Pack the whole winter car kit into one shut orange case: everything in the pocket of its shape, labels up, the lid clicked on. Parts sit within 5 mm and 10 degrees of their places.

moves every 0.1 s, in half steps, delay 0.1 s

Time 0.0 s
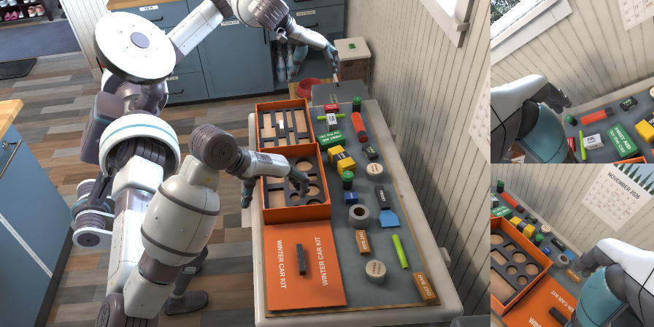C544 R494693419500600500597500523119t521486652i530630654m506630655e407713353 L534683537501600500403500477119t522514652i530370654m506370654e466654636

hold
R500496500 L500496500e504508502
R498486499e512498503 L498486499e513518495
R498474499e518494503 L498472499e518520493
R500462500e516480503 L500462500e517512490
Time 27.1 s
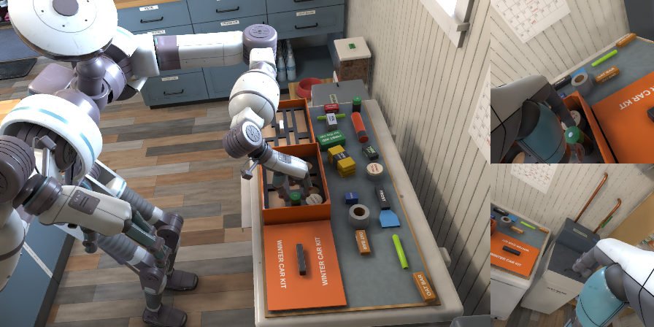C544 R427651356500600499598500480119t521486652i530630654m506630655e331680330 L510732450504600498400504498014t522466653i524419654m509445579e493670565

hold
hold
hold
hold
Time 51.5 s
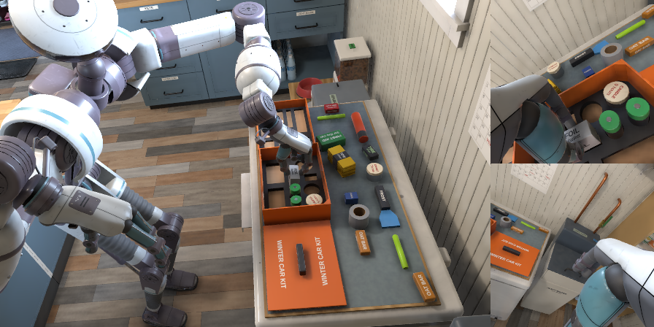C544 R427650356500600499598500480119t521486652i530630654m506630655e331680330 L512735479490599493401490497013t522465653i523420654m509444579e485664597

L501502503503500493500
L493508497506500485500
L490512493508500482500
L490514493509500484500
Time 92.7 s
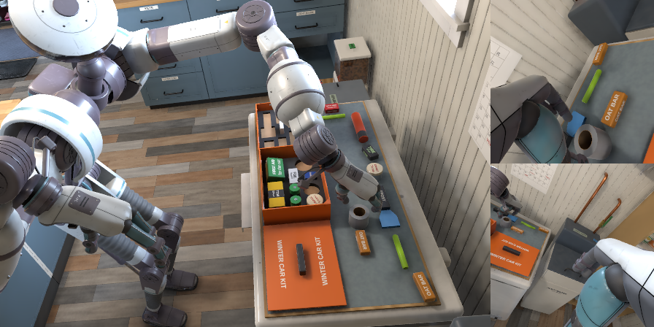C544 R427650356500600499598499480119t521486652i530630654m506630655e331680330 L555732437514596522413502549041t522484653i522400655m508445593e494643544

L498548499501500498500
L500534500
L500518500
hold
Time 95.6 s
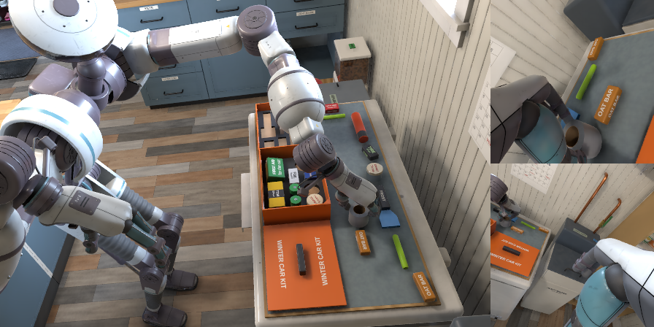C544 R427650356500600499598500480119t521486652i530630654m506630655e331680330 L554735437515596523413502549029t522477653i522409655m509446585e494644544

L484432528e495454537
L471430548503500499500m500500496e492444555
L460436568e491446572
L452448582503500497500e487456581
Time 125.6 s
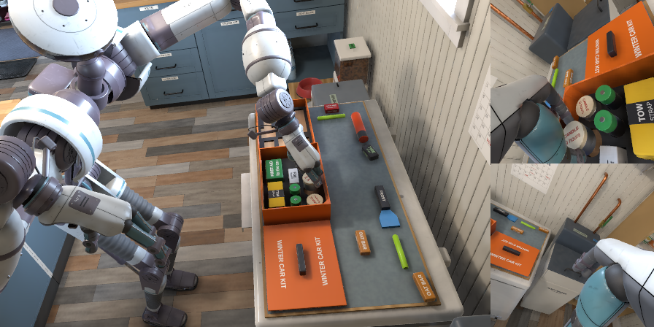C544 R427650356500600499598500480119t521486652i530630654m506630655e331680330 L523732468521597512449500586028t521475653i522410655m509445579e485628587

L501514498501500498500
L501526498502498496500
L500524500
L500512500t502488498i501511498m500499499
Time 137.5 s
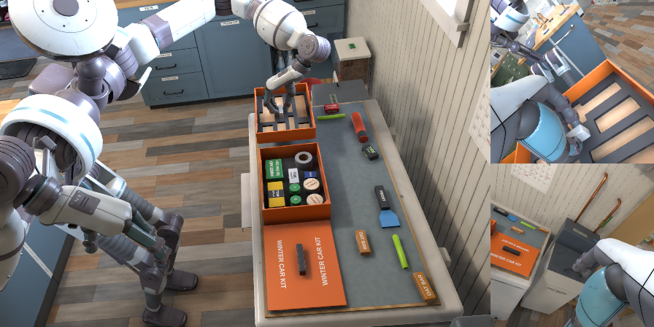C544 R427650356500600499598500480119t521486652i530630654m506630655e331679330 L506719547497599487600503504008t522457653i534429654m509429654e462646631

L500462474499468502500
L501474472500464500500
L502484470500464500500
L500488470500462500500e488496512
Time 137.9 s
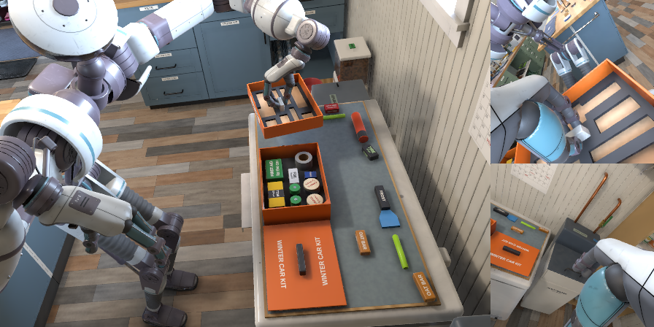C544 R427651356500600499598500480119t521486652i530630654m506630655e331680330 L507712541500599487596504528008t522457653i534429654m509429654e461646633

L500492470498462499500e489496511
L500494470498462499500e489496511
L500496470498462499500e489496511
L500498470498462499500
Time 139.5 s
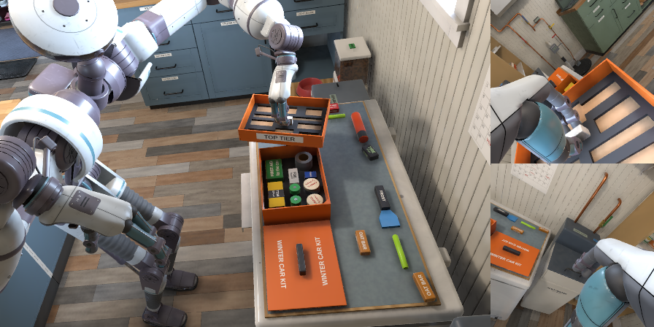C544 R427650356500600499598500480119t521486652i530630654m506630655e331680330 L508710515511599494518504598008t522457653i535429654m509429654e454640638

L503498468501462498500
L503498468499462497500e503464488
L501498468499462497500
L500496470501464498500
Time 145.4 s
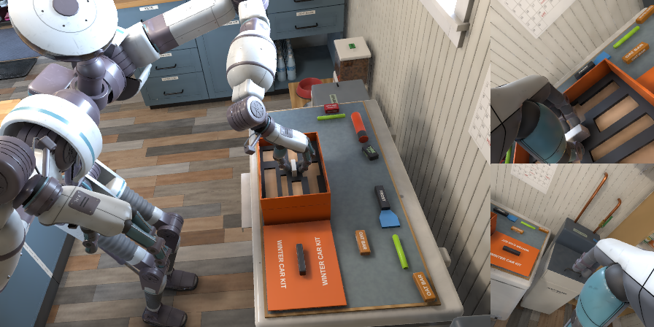C544 R427650356500600499598500480119t521486652i530630654m506630655e331680330 L512723474502599512400502501025t522465653i533420655m510419654e488629577

L500462500
L502474501
hold
L500500500
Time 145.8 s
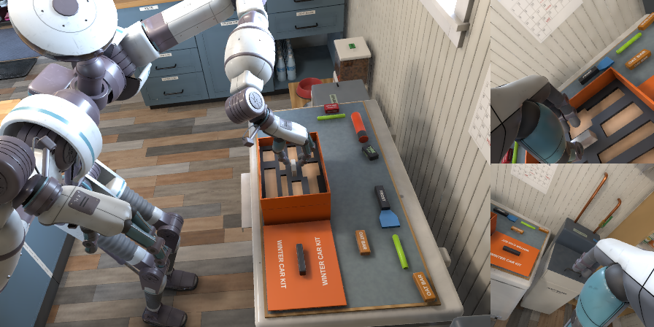C544 R427650356500600499598499480119t521486652i530630654m506630655e331680330 L512717474502599512400502501024t521464653i533420655m510419654e487626578

hold
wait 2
Lt500501501i500497501m499501500
Lt500512502i499485503m498508495
Lt500529503i497472503m498525471
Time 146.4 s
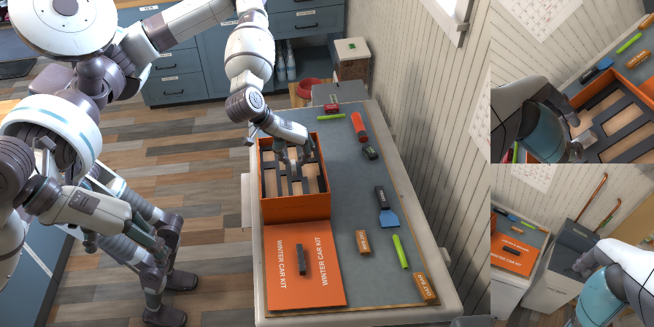C544 R427650356500600499598500480119t521486652i530630654m506630655e331680330 L511717474502599512400502501025t521465653i533419655m509420654e487626578

Lt501538500i494460499m499526450
Lt501537497i491466496m501516453
Lt500525496i491478495m501501469
Lm501499486
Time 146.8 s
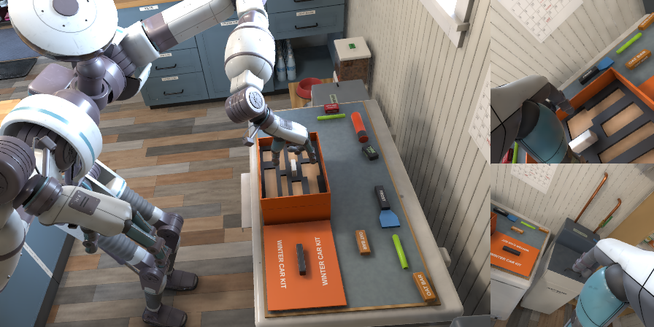C544 R427650356500600499598500480119t521486652i530630654m506630655e331680330 L512717474502599512400502501074t522506654i526375655m508447603e487626578

hold
Lm500501497
L507490494t500492501i499503501e498488495
L515472485497498501500t500489502i499507502m500500499e497482488
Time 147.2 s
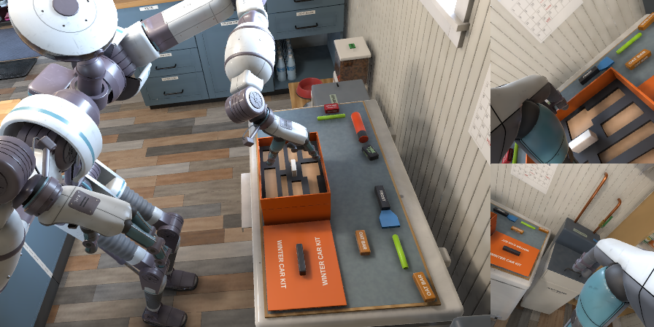C544 R427650356500600499598500480119t521486652i530630654m506630655e331680330 L512717474502599512400502501085t521514652i522371653m508446593e487626577

L532462466t500487501i500510502e501484478
L553468447494498499500t500488500i500511501e507498464
L568486431491498501500t500490500i500510500e512510451
L578496425491498501500t500490500i500509500e514516441
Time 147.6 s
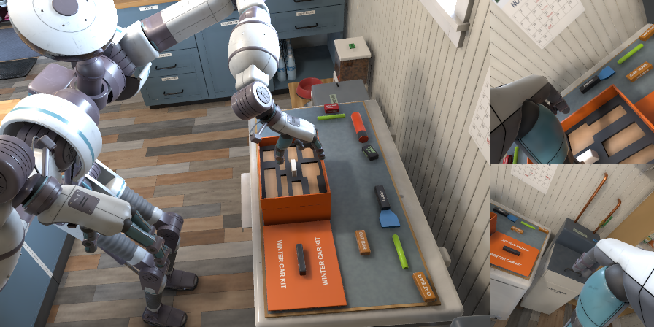C544 R426650356500600499598499480119t521486652i530630654m506630655e331679330 L520711466501600509400501499063t521498653i521383655m509446593e488624571

L579502421489496500500t500490500i500510500e516524433
L578508420490496498500t500489500i500510500e514526436
L578508420490496498500t500490500i500509500e513530429
L578506420488498497500t500490500i500509500e511530429
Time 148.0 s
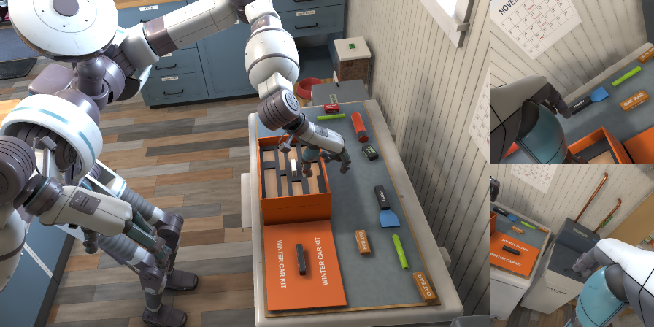C544 R427650356500600499598500480119t521486652i530630654m506630655e331679330 L537711449501600503400501497045t521486653i521396655m509446593e491629556

L579512421488498497500t500491500i500510500e510534430
Re500502500 L581510422488496497500t500492500i501511500e505534426
L579520423490496498500t500491500i501511500e503542423
L578518420491496496500t500491500i501507500e498544419
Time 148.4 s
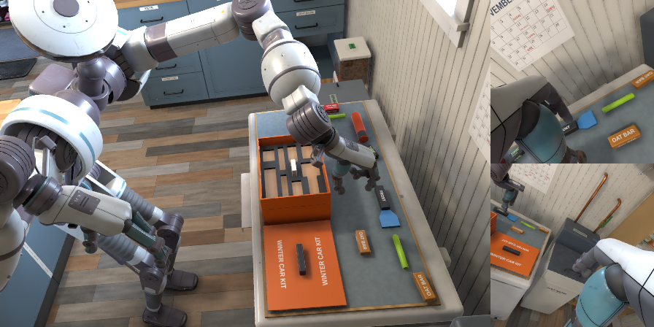C544 R427650356500600499598499480119t521486652i530630654m506630655e332680330 L554713432500600496400500494028t521475653i522407655m509446593e493637540

L574528423491496496500t500497500i501507500e495550415
L573538427490498498500t500497500i500505500e492556412
L567544435491498496500t500498499i500505499e488556417
L556550446491498496500t501490498i501510498m500500497
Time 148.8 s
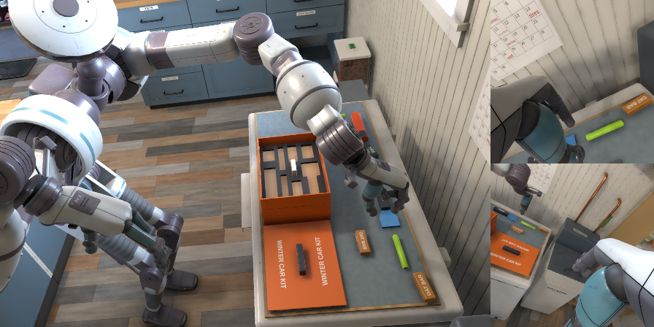C544 R427650356500600499598500480119t521486652i530630654m506630655e332680330 L570719416501599490400500492018t521469653i523416655m509446593e491648520

L539556460493498495500t500498500i500501500m500499500e487568449
L523554477495498496500t500497499i500504499m500500499e491566470
L510542491t499504501i499496501m500500502e497548488
Le499522502
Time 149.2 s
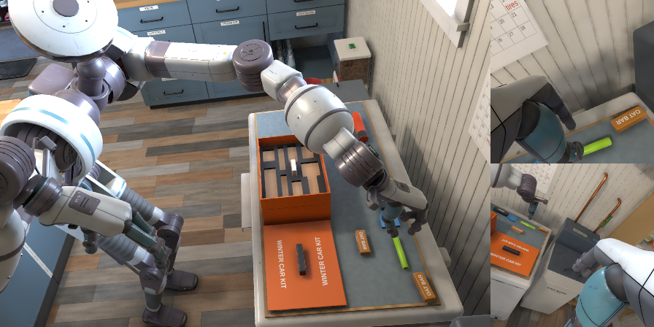C544 R427650356500600499598500480119t521486652i530630654m506630655e331680330 L577729408502599486400501491011t522464652i523420654m509446592e489660512

L500506500
hold
Li500499500
hold
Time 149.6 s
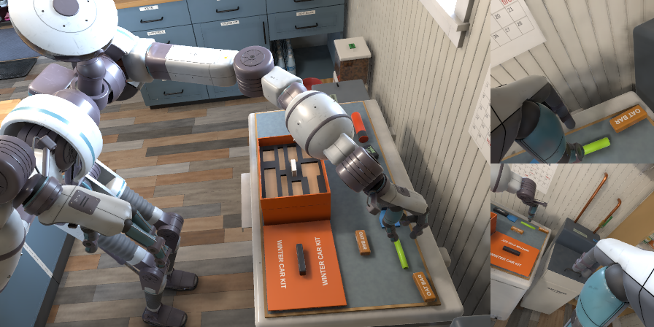C544 R427650356500600499598500480119t521486652i530630654m506630655e332680330 L577731408503599486400502491015t521467653i523418655m509446593e489662512

L500504500
L499524502e499530502
L499548502e497560503
L501566503e494568499
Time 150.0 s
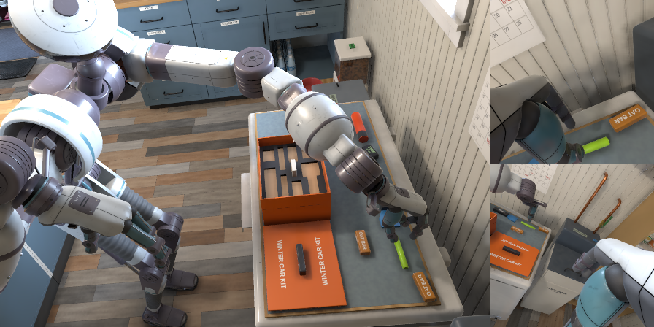C544 R427650356500600499598499480119t521486652i530630654m506630655e331680330 L577734408503599486400502491016t521467653i523417655m509446593e489668512

L502564501
L500550500
L497536501
L498518499
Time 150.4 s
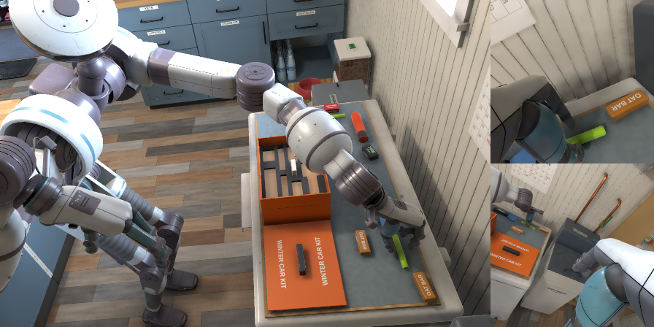C544 R427650356500600499598500480119t521486652i530630654m506630655e332680330 L577746409503599486400501491016t521467653i523417655m509446593e487676511

L500506500
hold
hold
Lt500496500i500504500
Lt500495500i500505500
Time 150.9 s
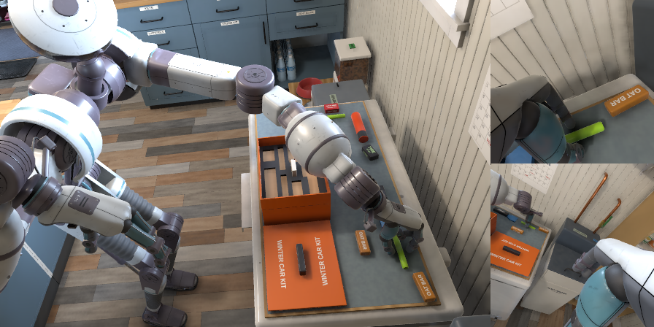C544 R427650356500600499598500480119t521486652i530630654m506630655e332680330 L577747409503599486400502491016t521467653i523417655m509446593e487676511

Li500506500
Lt500494500i501506500
Lt500494500i501506500
Lt500493500i501506500
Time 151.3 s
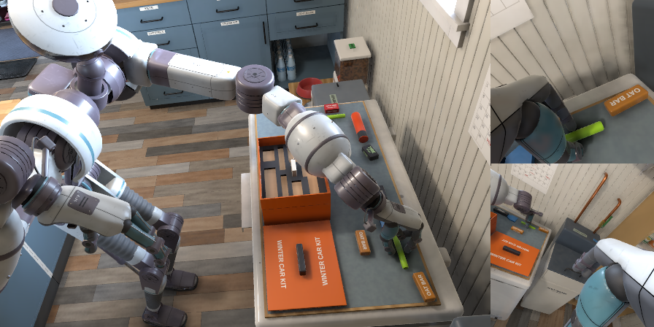C544 R426650356500600499598499480119t521486652i530630654m506630655e331680330 L577747409503599486400501491010t521465654i524424655m509446593e487676511

Lt500492499i500506500
Lt500491499i500506500
Lt500496499i500503500
Lt501493498i501504498m500500499
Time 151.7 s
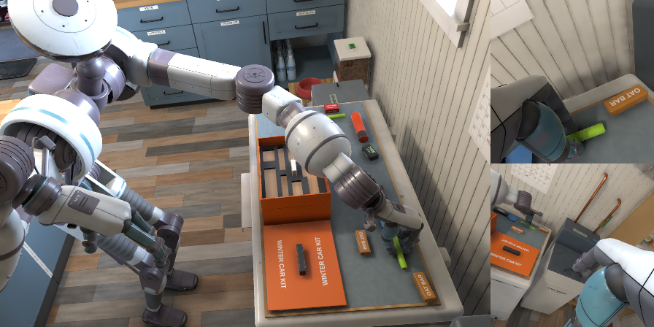C544 R426650356500600499598499480119t521486652i530630654m506630655e332680330 L577747409503599486400501491003t521460654i524429656m509446593e487676511

Lt501490497i501508497m500500496
Lt501487496i502510496
L500496500t501488497m500500496
L500482500t501488497m500500496
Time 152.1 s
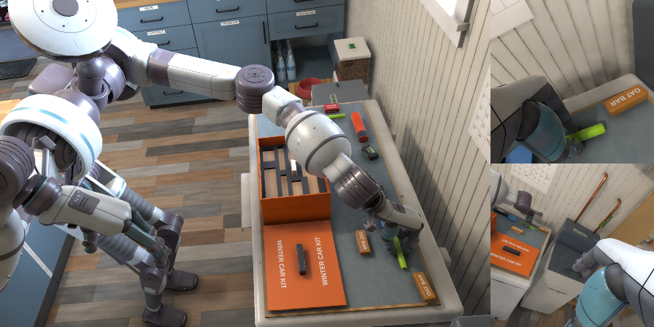C544 R427650356500600499598500480119t521486652i530630654m506630655e332680330 L577747409503599486400501491002t521459653i524429655m509446589e487676511

L499460502m500500496
L495440507m500500496
L487428516e516458535
L476426525m500500496e520452550
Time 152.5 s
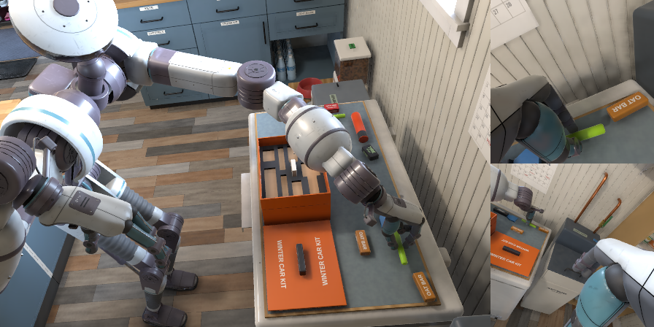C544 R427650356500600500598500480119t521486652i530630654m506630655e332680330 L576738410503599486400502491001t521459653i525429655m509446585e490670516

L466426538502500501500
L454434552504502502500m500500496
L446440564504502502500
L439452572504500502500m500499498e514464595
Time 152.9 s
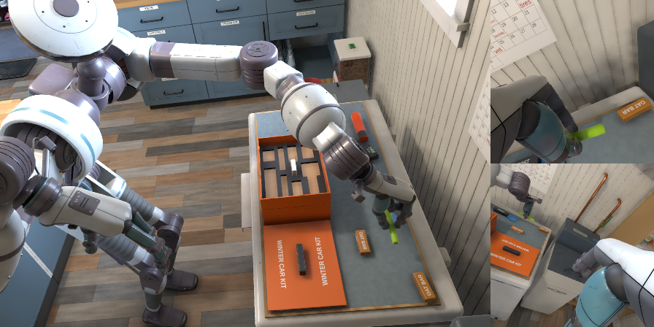C544 R427650356500600500598499480119t521486652i530630654m506630655e332680330 L568723418504599487400503492001t521459653i525429655m509445581e494662533

L434462574e510468589
L431468575505500504500e504472587
L429476579505500504500e501480590
L429482580505500504500e498484586
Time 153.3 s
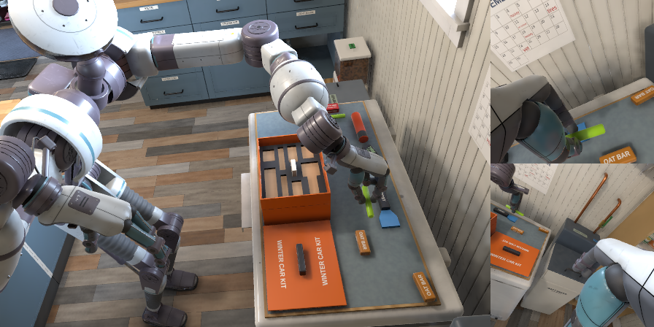C544 R427650356500600500598499480119t521486652i530630654m506630655e331680330 L554715434504599489400503491002t521459653i525429655m509445579e495656553

L430488581506500502500e494486585
L429488580506500502500e491484581
L428494582e489490582
L429494580505500504500e486490579
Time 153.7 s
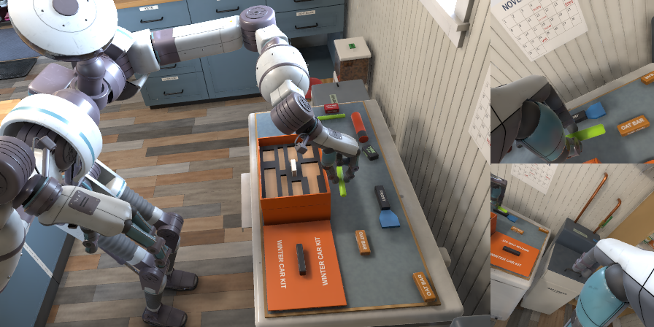C544 R427651356500600500598500480119t521486652i530630654m506630655e332680330 L539712451504600491400503491002t521459653i525429655m509445579e493653571

L429492580506500502500e483488575
L427492580506500502500e481490575
L426496581506500502500e479494576
L428500582506500502500t502489498e476492572
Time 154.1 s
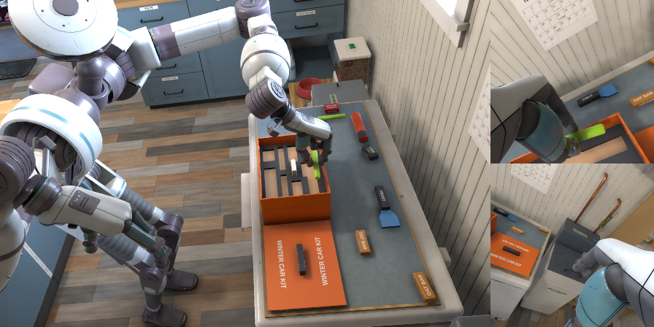C544 R427651356500600500598500480119t521486652i530630654m506630655e332680330 L523711468504600494400503492002t521459653i525429655m509445579e489651587

L431502579506500502500e475494570
L432512578505500504500e473502569
L439522567505500504500e476508557
L451532553e479512543
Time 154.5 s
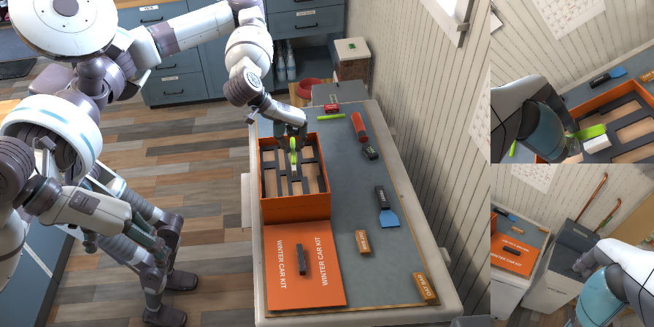C544 R427650356500600500598499480119t521486652i530630654m506630655e332680330 L508712485503600496400503492002t521459654i525429655m509445579e483651601

L467542536504500502500
L486542518
L496532505
L500516500
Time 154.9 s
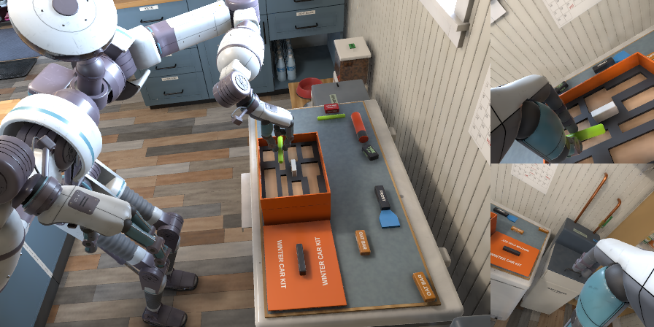C544 R427650356500600499598500480119t521486652i530630654m506630655e331680330 L503720491503600498400502492002t521459654i525429655m509445579e481656605

Lt503489497
hold
hold
L500510500500496500500
